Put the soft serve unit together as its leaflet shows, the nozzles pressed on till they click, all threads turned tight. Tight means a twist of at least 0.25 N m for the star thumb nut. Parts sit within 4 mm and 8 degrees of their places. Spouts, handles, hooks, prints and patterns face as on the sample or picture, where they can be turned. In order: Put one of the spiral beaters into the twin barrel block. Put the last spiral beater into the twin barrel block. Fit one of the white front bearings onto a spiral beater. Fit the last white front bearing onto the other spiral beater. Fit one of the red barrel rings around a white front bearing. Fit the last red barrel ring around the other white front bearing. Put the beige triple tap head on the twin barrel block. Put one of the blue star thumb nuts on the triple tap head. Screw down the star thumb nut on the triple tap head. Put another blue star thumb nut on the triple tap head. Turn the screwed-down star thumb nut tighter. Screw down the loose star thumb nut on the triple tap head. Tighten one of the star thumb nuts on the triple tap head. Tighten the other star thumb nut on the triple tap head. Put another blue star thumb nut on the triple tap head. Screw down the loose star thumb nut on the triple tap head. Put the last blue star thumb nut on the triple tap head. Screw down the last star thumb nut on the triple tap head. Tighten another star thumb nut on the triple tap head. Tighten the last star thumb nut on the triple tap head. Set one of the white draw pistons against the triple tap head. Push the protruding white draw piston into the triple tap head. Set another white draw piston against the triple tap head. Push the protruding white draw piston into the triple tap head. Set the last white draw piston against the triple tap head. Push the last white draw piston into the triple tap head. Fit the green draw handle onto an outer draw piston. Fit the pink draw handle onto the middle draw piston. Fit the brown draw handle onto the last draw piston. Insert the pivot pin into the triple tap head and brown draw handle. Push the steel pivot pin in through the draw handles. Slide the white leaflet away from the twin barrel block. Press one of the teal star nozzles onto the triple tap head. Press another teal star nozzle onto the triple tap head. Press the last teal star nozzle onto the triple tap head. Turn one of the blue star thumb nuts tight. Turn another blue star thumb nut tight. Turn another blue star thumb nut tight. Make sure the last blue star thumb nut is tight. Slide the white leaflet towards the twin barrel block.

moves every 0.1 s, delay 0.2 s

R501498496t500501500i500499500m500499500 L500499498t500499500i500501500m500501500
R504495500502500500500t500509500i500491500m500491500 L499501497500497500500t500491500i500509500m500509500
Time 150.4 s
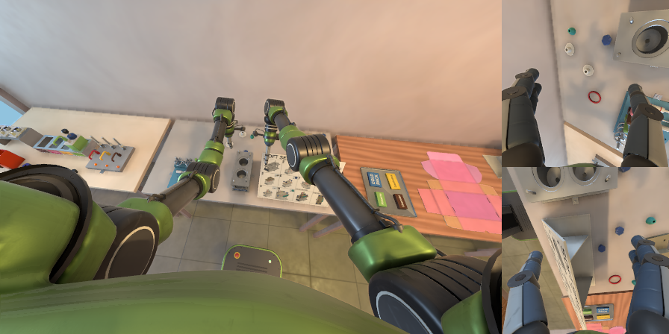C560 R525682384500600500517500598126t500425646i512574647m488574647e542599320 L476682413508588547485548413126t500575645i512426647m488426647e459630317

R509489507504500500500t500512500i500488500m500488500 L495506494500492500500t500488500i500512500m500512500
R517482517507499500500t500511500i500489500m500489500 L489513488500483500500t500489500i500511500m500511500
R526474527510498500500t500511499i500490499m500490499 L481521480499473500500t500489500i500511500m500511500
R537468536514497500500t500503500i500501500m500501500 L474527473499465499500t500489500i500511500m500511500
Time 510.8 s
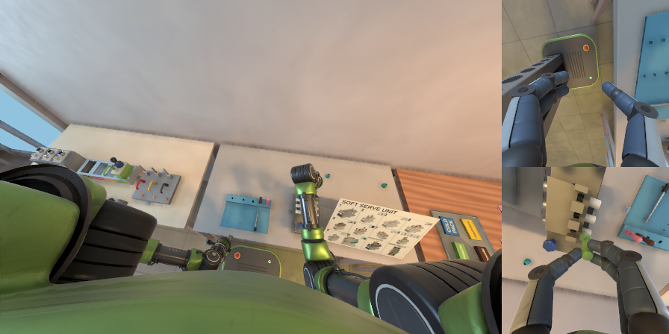C560 R568696329500600500402500481007t500488645i512511646m488512646e556655240 L469735269500600500542500591048t500534646i512468647m488468646e390634267

hold
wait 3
R503500499500500501500
R506500500500499502500
R508499501
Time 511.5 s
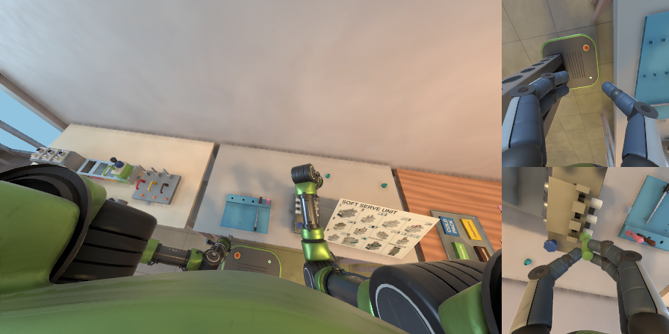C560 R569697329500600500402500481007t500488645i512511646m488512646e557655240 L469735269500600500542500591048t500534646i512468647m488468646e390634267

R508499502500497502500
R506499501500494501500
R504499500500491500500
R502499499501486500500
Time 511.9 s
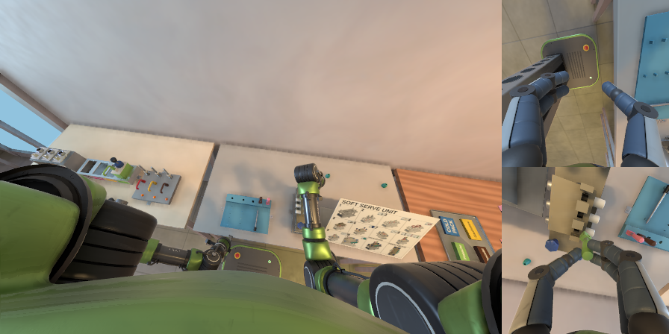C560 R571697330498600500402498479007t500488645i512511646m488512646e557655241 L469735269500600500542500591048t500534646i512468647m488468646e390634267

R501500498501482500500
R501500497501479500500
R501500497500478500500
R501499498500480500500
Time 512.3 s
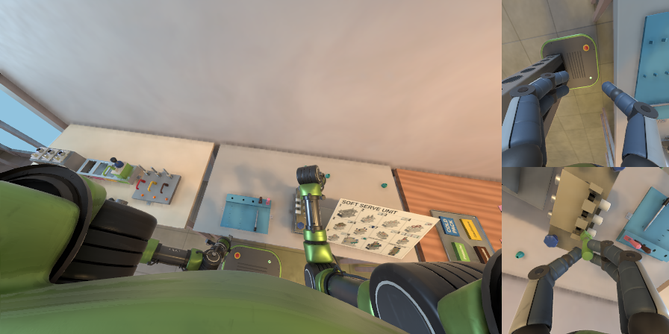C560 R572697330498600499407498464007t500488645i512511646m488512646e557655239 L469735269500600500542500591048t500534646i512468647m488468646e390634267

R502499498500483500500
R505499497501489500500
R508500496
R512500495
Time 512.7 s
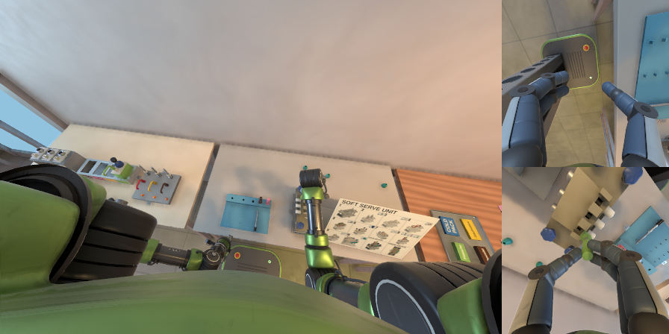C559 R572697329498600499417497445007t500488645i512511646m488512646e557655236 L469735269500600500542500591048t500534646i512468647m488468646e390634267

R513501495500499500500
R511504496
R507508497
R503510498
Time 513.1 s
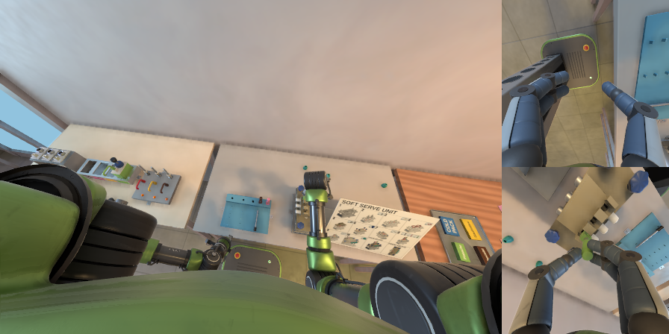C559 R575697328498600499419498442007t500488645i512511646m488512646e557655234 L469735269500600500542500591048t500534646i512468647m488468646e390634267

R501510499
R500507499
hold
hold
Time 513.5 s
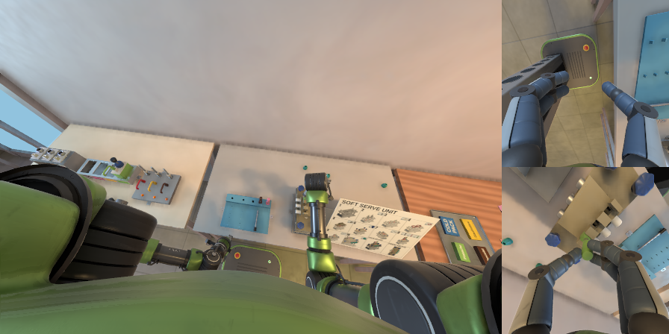C560 R576700328498600499419498442007t500488645i512511646m488512646e557655233 L469735269500600500542500591048t500534646i512468647m488468646e390634267

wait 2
Rt500505498i500495498m500494498
Rt500502499i500498499m500498499
Rt500499500i500501500m500501500
Rt500498500i500502500m500502500
Rt500497500i500504500m500503500
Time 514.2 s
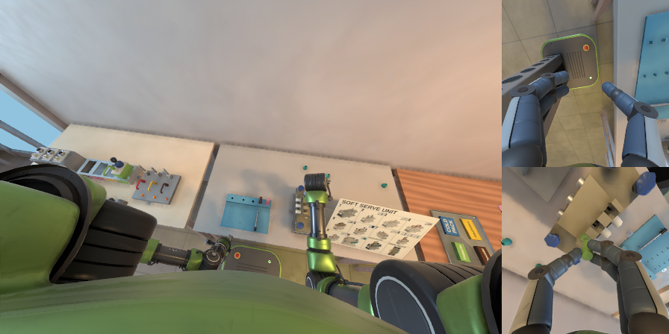C559 R576700328498600499419498442008t500487645i512511646m488512646e557655233 L469735269500600500542500591048t500534646i512468647m488468646e390634267

R501500499t500496500i500505500m500504500
Rt500494500i500508500m500507500
Ri500506500m500505500
hold
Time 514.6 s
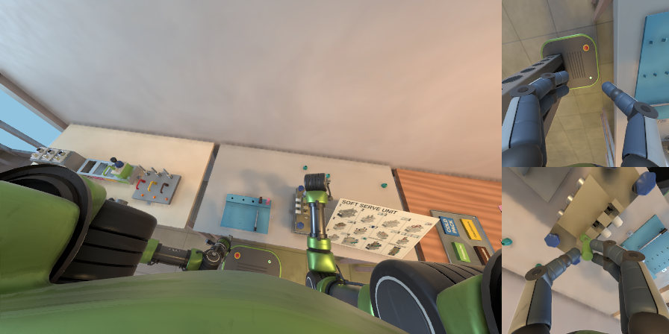C559 R576700328498600499419498442015t500483645i512516646m488516646e557655233 L469735269500600500542500591048t500534646i512468647m488468646e390634267

Ri500501500
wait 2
R500491499
R499484499t500499500i500501500m500501500
R496478502501499500500
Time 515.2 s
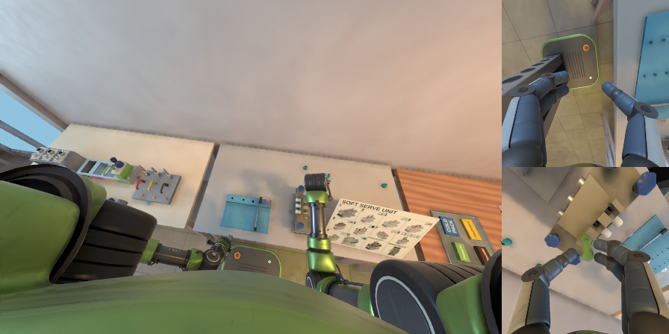C559 R576701328498600499419498442024t500479645i512520646m488520646e557655233 L469735269500600500542500591048t500534646i512468647m488468646e390634267

R489480506502498501500
R473490512
R455503517
R439519515501501500500
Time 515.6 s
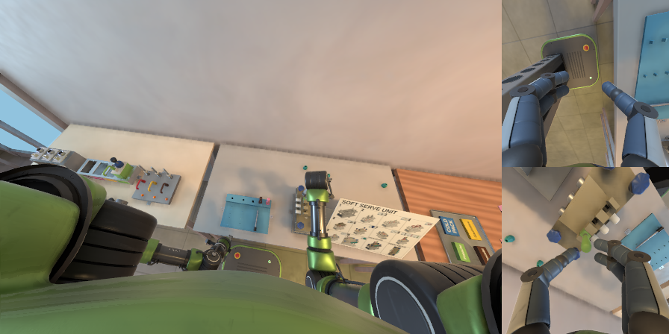C559 R575695329498600500419498441025t500478645i512521646m488521647e557655234 L469735269500600500542500591048t500534646i512468647m488468646e390634267

R429530509500502499500
R425539501
R425543496500502499500
R429545493
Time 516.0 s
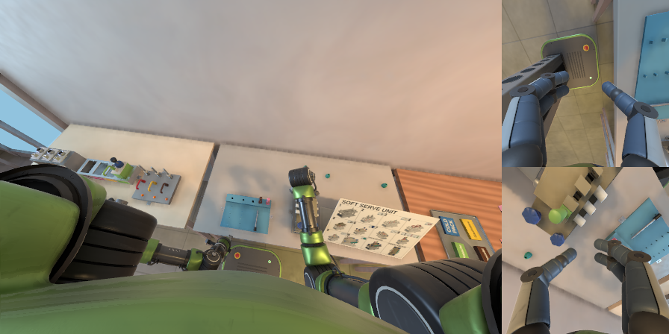C560 R558699334498600501419499441025t500478645i512521646m488521647e556655238 L469735269500600500542500591048t500534646i512468647m488468646e390634267

R436545493500501499500
R454538495
R472530497
R487519498
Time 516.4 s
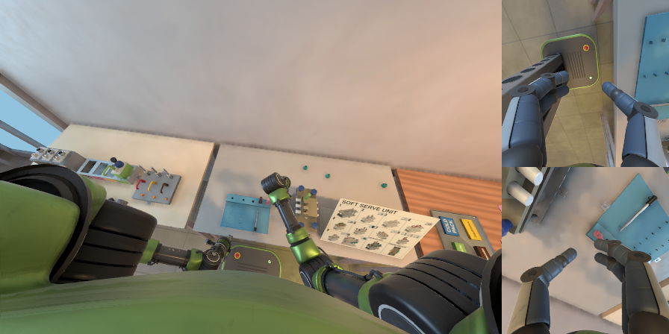C559 R535713333500600500418500443025t500478645i512521646m488521647e554655243 L469735269500600500542500591048t500534646i512468647m488468646e390634267

R495511499
hold
hold
hold
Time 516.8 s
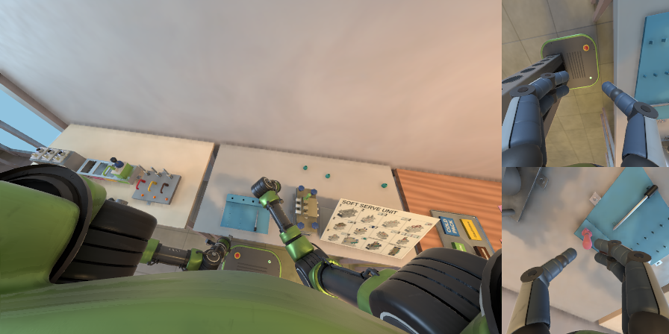C560 R528721333500600500418500443025t500478645i512521646m488521647e552654246 L469735269500600500542500591048t500534646i512468647m488468646e390634267

hold
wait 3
R500504499
R499508499
R498514500
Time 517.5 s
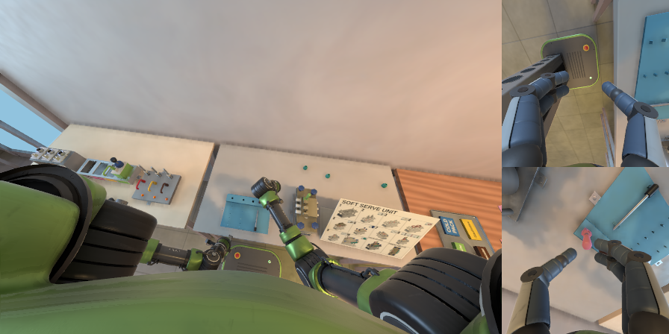C560 R528722333500600500418500443025t500478645i512521646m488521647e552654246 L469735269500600500542500591048t500534646i512468647m488468646e390634267

R499517500
R500518499
R500515499
R500510499500500500500
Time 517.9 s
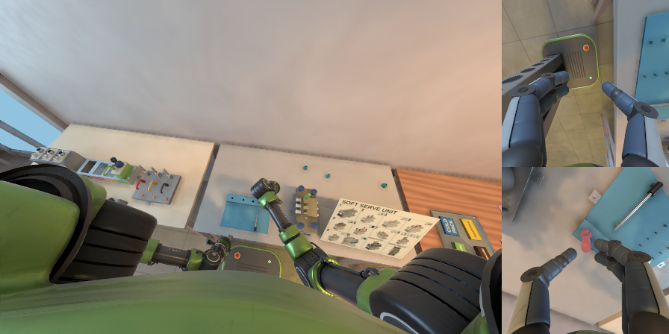C560 R527725333500600500418500443025t500478645i512521646m488521647e551654247 L469735269500600500542500591048t500534646i512468647m488468646e390634267

hold
hold
Rt500503500i500496500m500496500
Rt500504500m500495500
